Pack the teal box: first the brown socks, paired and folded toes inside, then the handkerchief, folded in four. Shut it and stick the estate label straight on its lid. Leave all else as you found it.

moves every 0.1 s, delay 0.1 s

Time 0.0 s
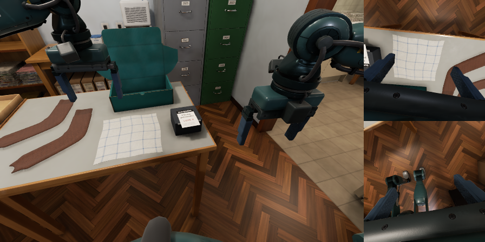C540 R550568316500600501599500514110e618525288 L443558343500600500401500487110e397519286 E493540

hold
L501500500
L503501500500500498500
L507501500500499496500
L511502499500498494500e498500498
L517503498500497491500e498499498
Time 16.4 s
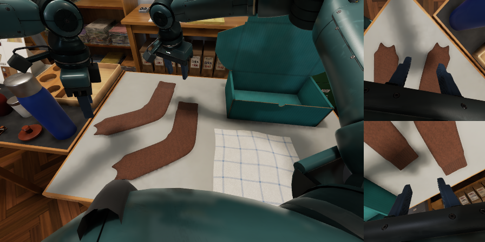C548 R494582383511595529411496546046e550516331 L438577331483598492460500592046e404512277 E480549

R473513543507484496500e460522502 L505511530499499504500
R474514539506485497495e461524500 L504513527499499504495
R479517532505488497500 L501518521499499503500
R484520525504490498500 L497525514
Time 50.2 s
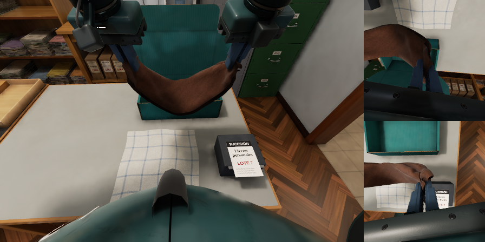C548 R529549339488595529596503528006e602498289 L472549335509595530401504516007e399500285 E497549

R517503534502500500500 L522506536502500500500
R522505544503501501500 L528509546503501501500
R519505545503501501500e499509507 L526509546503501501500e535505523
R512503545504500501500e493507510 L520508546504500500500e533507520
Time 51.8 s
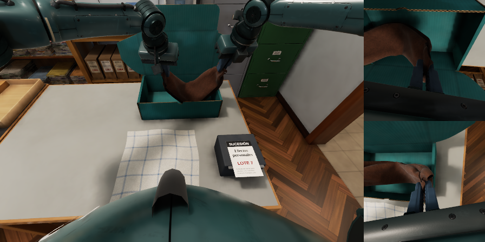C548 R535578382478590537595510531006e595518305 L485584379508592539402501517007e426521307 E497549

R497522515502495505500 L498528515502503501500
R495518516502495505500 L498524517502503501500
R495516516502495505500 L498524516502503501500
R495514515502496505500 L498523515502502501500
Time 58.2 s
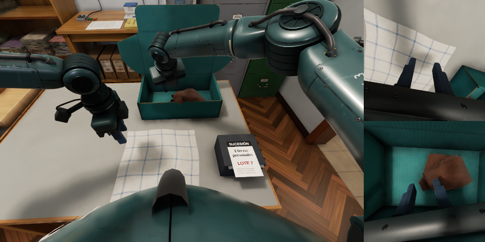C548 R490593380501591541593485533034e548523316 L456599319504600504487497599034e389521286 E497549

R510473479496488498500 L499522484496511504500
R513484474495486497500 L499530489498507503500
R516493469494485495500e527484495 L499538495499504501500
R518497467493484495500 L500539498
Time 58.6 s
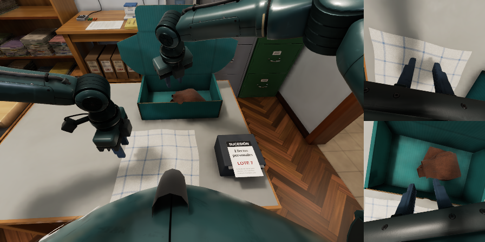C548 R494585372497593536586485548034e557517315 L456608314500600500499500600034e391524289 E497549

R518498466492483494500 L500526500500500500500
R518499465493483494500 L500510500
R518499465493484494500
R517500465493484495500e520493494
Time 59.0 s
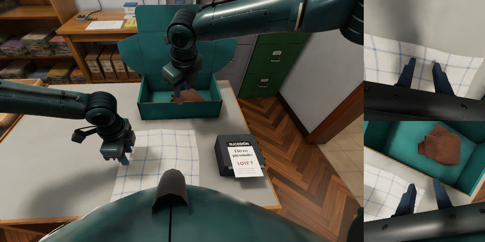C548 R502584355497597525569483571034e570512312 L456617314500600500499500600034e392529291 E497549

R513503467493483496500e517495495
R510508467493483496500e513500497
R506511467494483497500e510502498
R504514467494483497500
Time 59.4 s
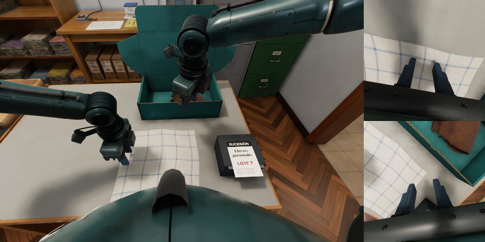C548 R506586343498599517551487585034e575511311 L456617314500600500499500600034e392529291 E497549

R502515468494483498500
R501516468494482498500
R501516468494482498500
R501516467495483498500
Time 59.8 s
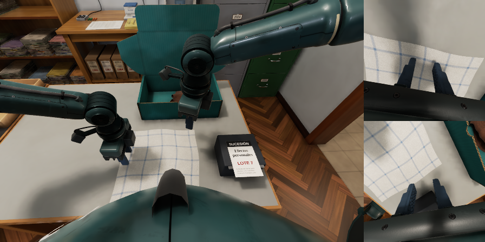C548 R507592330498600509527492596034e578513311 L456617314500600500499500600034e392529291 E497549

R502517468495483498500e499506502
R502519471495484498500e497507503 Le502497501
R501525478496488499500e494512505
R500532485497492499500e493517507
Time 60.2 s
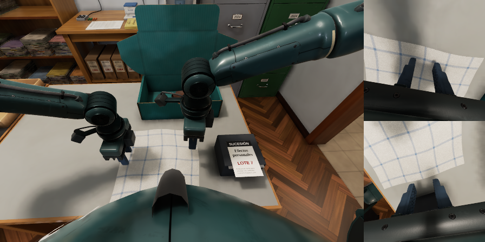C548 R508601316499600501502499600034e577517312 L456617314500600500499500600034e392528291 E497549

R500539493e491520507
R500540498
R500527500500500500500
R500510500
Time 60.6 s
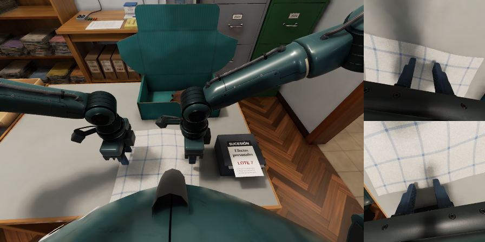C548 R508615314500600500499500600034e574524315 L456617314500600500499500600034e392528291 E497549

hold
hold
R500501500 L500502500
R501503501 L499504500
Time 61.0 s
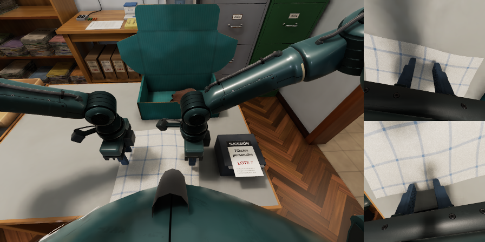C548 R508616314500600500499500600034e573525315 L456617314500600500499500600034e392528291 E497549

R501505501 L499505501
R501506501500499500500 L499506501500499500500
R501506501 L499506501
R501506502 L499506500
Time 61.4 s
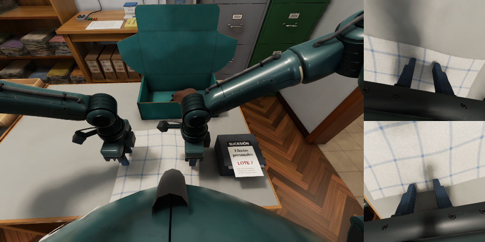C548 R508618315500600500498500600034e573526315 L455619314500600500498500600034e392529292 E497549

R501505502 L499505500
R501506501 L499505500
R501506501 L500505501500499500500
R501506500 L500506501
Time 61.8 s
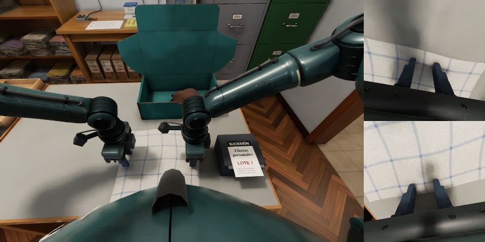C548 R509621315500600500498500600034e573528315 L455622314500600500498500600034e392531292 E497549

R500505500 L500506500
R500506500 L500506500
R500500500 L500500500
R500499500
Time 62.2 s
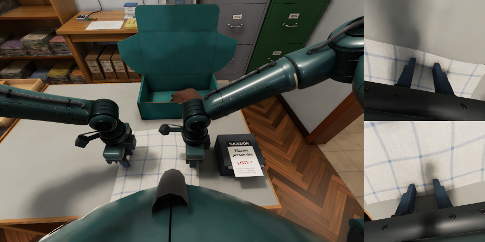C548 R509622316500600500498500600034e573530316 L455623314500600500497500600034e393532293 E497549

hold
hold
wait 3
R500502501 L499500500
R499504501
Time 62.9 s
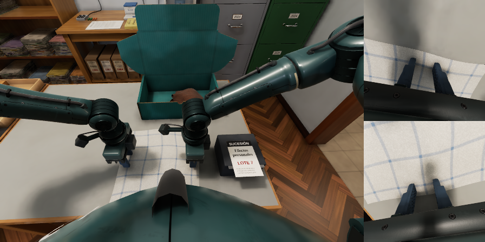C548 R509622315500600500498500600034e573529316 L455623314500600500497500600034e393532292 E497549

R500506500
R500500500
hold
hold
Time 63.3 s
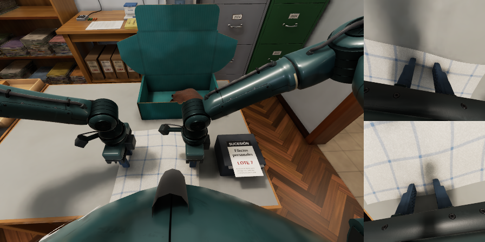C548 R509622316500600500498500600034e573529316 L455623314500600500497500600034e393532292 E497549

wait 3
R500502500 L500502500
R500503500 L500503500
hold
hold
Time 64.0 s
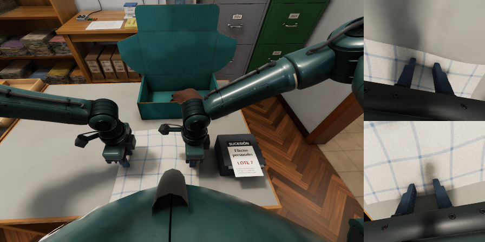C548 R509622316500600500498500600034e573530316 L455623314500600500497500600034e392532292 E497549

R500504499
R500504499500499500500
hold
R500504500500500500500
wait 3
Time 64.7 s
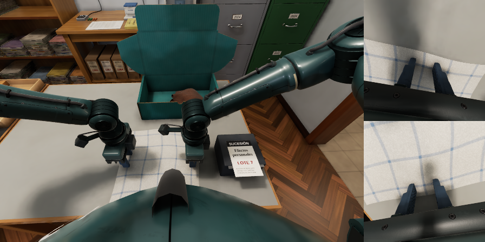C548 R508622316500600501497499600034e573530316 L455623314500600500497500600034e393532292 E497549

hold
hold
R500504500499500500500
hold
R500504500499500500500
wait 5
R500504501500500500490 L500503502500500500490
R500504502500500500490 L500503503500500500490
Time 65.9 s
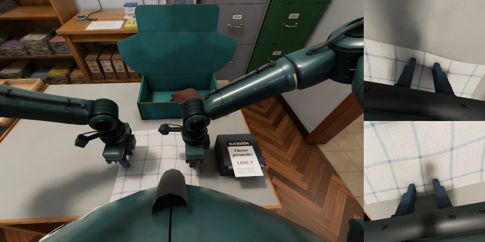C548 R508622316500600500497500600034e573530316 L455623314500600500497500600034e393532292 E497549

R501504503499500500490 L500503504500500500490
R501504504499500500490 L500503503499500500490
R501504503499500500490 L500503502499500500490
R501504500500500500493 L500503501500500500493
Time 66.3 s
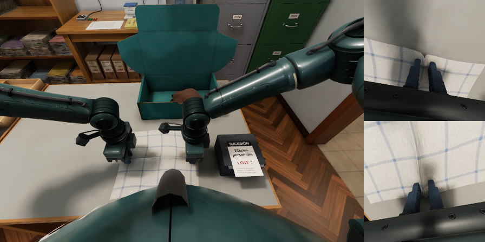C548 R508622317499600500497500600014e573530316 L455623316500600500497500600015e393532293 E497549

R501504499500500500495 L500503500500500500495
hold
hold
hold
R500489502499500499500 L499487501
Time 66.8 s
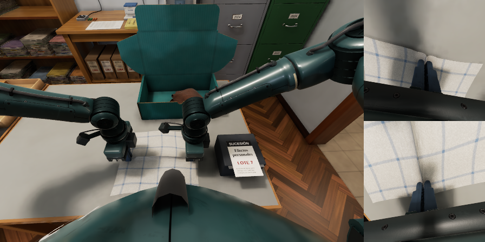C548 R508622317499600500497500600003e573530316 L455623316500600500497500600004e393532293 E497549

R499473504 L498472503
R497463506 L498464505500500499495
R497465506e502479496 L499465506
R496468510500501499500 L497468510
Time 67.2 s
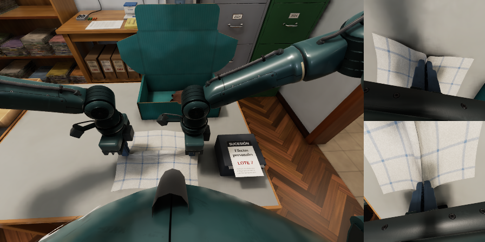C548 R508613318500600500497500600002e575525315 L455613317500600500497500600002e391528290 E497549

R495470515 L496470515
R493472520 L494472520e501486497
R492474525499500500500 L493474524
R491477528 L492476527
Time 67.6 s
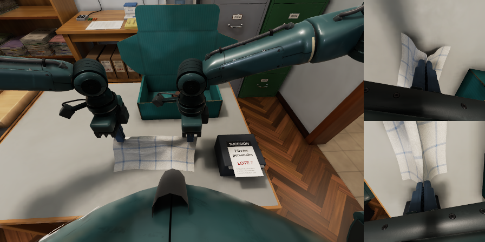C548 R506601324501600500498500600002e574519313 L453601323501600500497500600002e390522288 E497549

R490480530 L492479530
R490485531e486498502 L491484532
R490490532e483500503 L490490532
R490495532e481504504 L490496533
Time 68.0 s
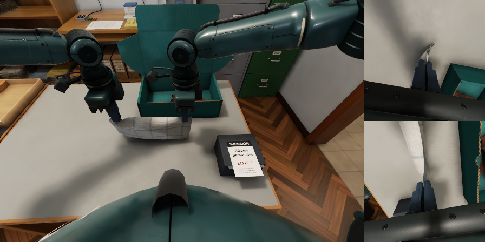C548 R502592336501600499498501600002e570518314 L449592335501600499497501600002e392520289 E497549

R490499531e481507504 L491499531
R494501520 L494501520
R497502506 L497501506
R500508491503499500500 L500508491503500500500
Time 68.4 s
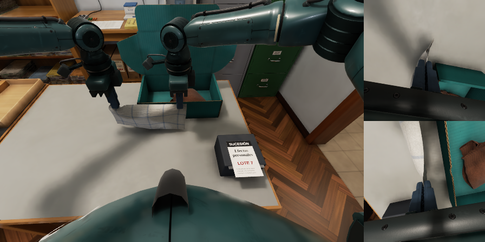C548 R499591348501600499498501600002e563520315 L446591346501600499497501600002e396521292 E497549

R501515482506500500500 L501516482505500500500
R502519478507500500500 L500520477507500500500
R501519477507500500500 L500519477507500500500
R501519477508500500500 L501518477507500500500e487502488
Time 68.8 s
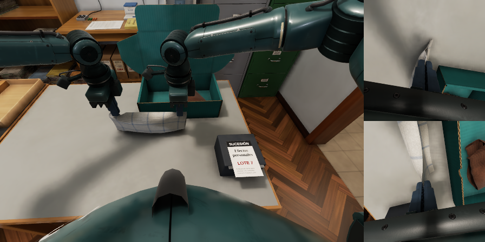C548 R499596342501600505498495600002e565520315 L446596341500600506497494600002e391522289 E497549

R501518477508500500500 L501518476508500500500e488502488
R502517477509500500500 L500517476509500500500
R501516477509500500500 L500517477509500500500
R501517477509500501500e493497500 L500518477509500501500
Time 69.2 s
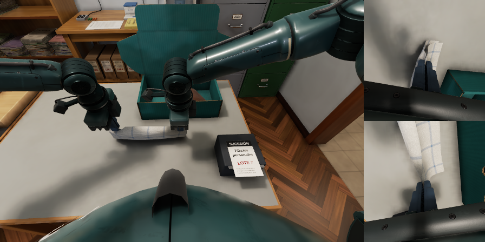C548 R499603333501599517498483599002e566519315 L446603331500598517497483598002e386523284 E497549

R501518478509500501500e490499501 L500518477509500501500
R501517478509500500500e485500501 L500518478509500500500
R500517479509500500500e483505502 L500517479508500500500
R501517481508500500500 L500518480507500500500e493520494
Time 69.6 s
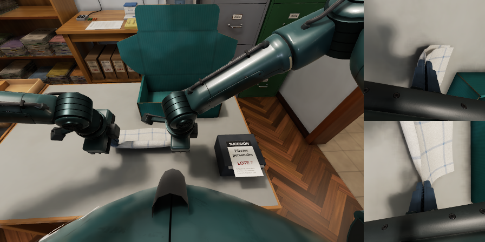C548 R499611322500595531498469595002e560519315 L446611320500595532497468595002e381529280 E497549

R501516482507500500500 L501517483507500500500e493523494
R501516484507500500500 L500517484507500500500e494523494
R500515485506500500528 L500515486507500501528
R500506491504500500500 L500506491
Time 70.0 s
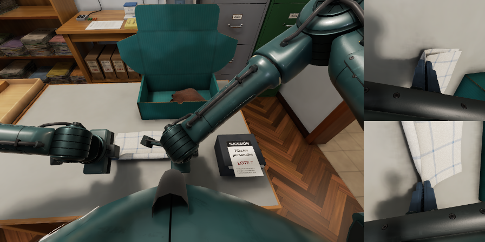C548 R499617315500592540498460592002e555522316 L446618314500592540497460592002e380536278 E497549

R501497497501500500527 L500496496501500500528
R501487500495500500500 L500486500495500500500
R500480499490500499511 L500480499490500500513
R499476498487500499500 L501476499488500500500
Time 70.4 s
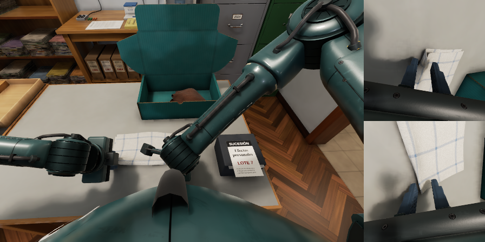C548 R500617313500591541498459591032e554522316 L446617311499591541497459591030e379537277 E497549

R500477498488501500500 L501477499488501500500
R500485500493507503500 L508485504491508501500
R500495502499513506500 L515494508495514501500
R501501502502516507500e504501500 L518500511497517502500
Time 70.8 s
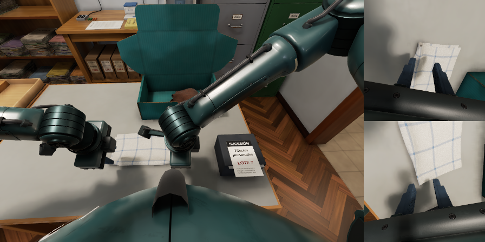C548 R499608313499596527505473596034e562517315 L449608312500597525505475597034e381529279 E497549

R501501502502516507503 L518501511497518502503
R501500503502517506500 L519500511497518502500e518492519
R501500503502517507500 L518500511498517502503
R501500502502516507500 L518500512498517502500
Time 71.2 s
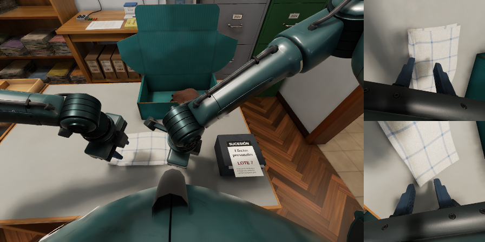C548 R500608314497596529527473592037e563518315 L455609316503598521526479594037e386527285 E497549

R501501501502516507500 L518500511497518502500
R501501502502516506500 L518500511497518502500
R501500503502517506503 L518500511497518502500
R501500503503517507500 L518500511498517502500
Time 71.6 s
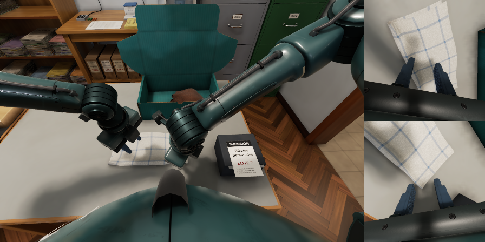C548 R500608314495594533550474583037e565521315 L463609321505599516550483585038e393526292 E497549

R501500502503516507500 L518500511498517502504
R501500502502516507500 L518500511497518502500
R501500502502516507503 L518500511497518502500e521499513
R501501503502516507500 L518500511497517502500e520499512
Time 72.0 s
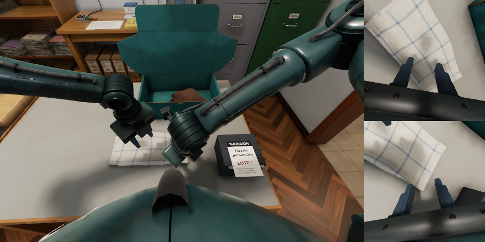C548 R501608316494593537573479565043e568524316 L471609326506599510573489568043e403526299 E497549

R501500503502517506500 L517500511498517502500e520500511
R501500503502517506500 L517500511498518502500
R501500502502516507500e500505500 L517500511497518502503
R502500502502516507500 L518500511497518502500
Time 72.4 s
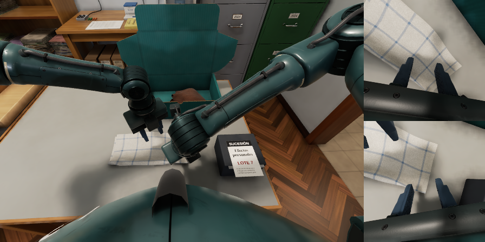C548 R501608317495591541588485545043e568527316 L478608331504600505588494548042e412527303 E497549

R502500502503516507503 L518500511498518502500
R502500502502516507500 L517500511498517502500
R502500502502516507500 L517500511497517502500
R501501503502516506500 L518500511497517502500
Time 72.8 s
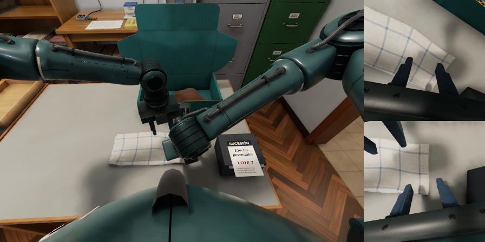C548 R502608317496590544596492526046e569529316 L485608335502600501596498527045e418528306 E497549

R501502502502515506500 L519502510498516502503e526502507
R501505501502511505500 L520506506499512502500
R501508501501507503500 L523510502499508501500
R500512500 L525515499
